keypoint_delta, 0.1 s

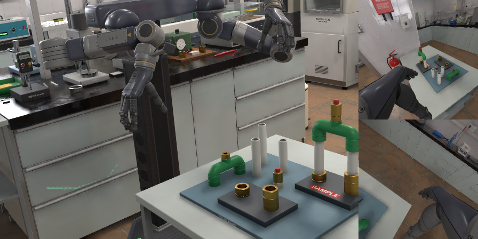R -127 411 1213, 22 97 -1, -73 16 -67, 96, tips 15 -12 123, 21 106 124, 4 106 125, -13 107 122, -28 104 102. L 271 303 1504, -34 90 -26, -46 9 88, 96, tips 15 12 123, 21 -106 124, 4 -106 125, -13 -107 122, -28 -104 102. Base. Camera 629, -3 33 94, 100 10 0

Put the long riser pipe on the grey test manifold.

R500500500 L500500500 B522447528
